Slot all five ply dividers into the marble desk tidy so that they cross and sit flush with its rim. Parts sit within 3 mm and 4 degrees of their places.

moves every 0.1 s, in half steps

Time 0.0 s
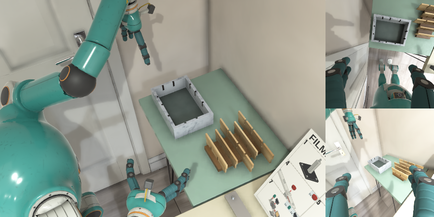C549 R474687358521529593596512475126t500425646i512574647m488574647e450734266 L456675467501600501548500412126t500575645i512426647m488426647e424651408

Rt500501500i500499500m500499500
R509506506497498497500t500503501i500498501m500498501 L500498500503502503500
R521518514494494492500t500512504i500491503m500491503 L502494501507502506500
R538532527490490483500t500503500i500499500m500499500 L506488500514504510500
R554544539484488475500t500509503i500493502m500493502 L509482498519508513500
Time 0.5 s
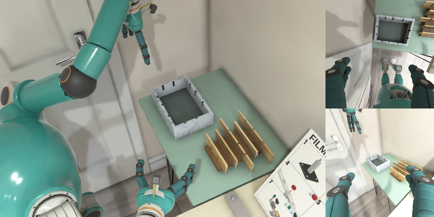C549 R480692362518533593598502480120t500432648i512569648m488569648e452734267 L457673467495600508545509411126t500575645i512426647m488426647e424652408

R564550554479488472500t500498497i500501498m500501498 L513476497526510517500
R569552568474492466500t500499498i500499498m500499498 L515472498532510521500
R563542581474500466500t500499497i500500498m500500498 L518468496536512522500
R550526592475508471500t500503499i500497499m500497499 L519464493536512520500
R536510584479514478500t500504500i500496500m500496500 L515468491531510516500
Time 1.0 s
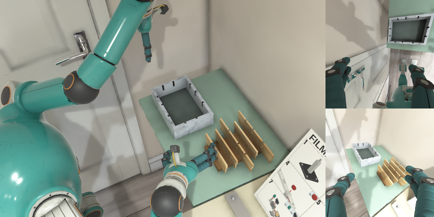C549 R496703382527548583595472485113t500435646i512565647m488565647e465718271 L461664466480590539532543415126t500575645i512426647m488426647e425655406

R523500554485516486500t500504500i500495500m500495500 L510478494520506511500
R515496531491514494500i500496500m500496500 L510484494514504508500
R510494523493514496500t500502500e511418511 L508486494513504506500
R513494522493516496500t500504501i500495501m500495501e512422516 L508486494513504506500
R513494520493516496500t500500499i500499500m500499500 L507486496513504506500
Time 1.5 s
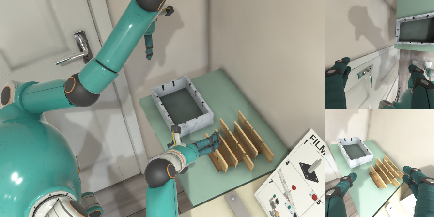C549 R501702390542554573590464475102t500440646i512559647m488559647e472692275 L463659465476582552525557421126t500575645i512426647m488426647e426657405

R518494519491518495500t500504501i500495501m500495501 L510484492514504508500
R534494513482526491500t500502499i500498499m500498499e561522572 L516470486524508511500
R548498505476534488500t500507501i500495500m500495500e565526590 L522462479534510513500
R554500492473536485500t500499499i500501499m500501499e550510575 L525462476534510513500
R551502480475530485500t500502500i500496500m500496500e530500551 L521470477528508512500
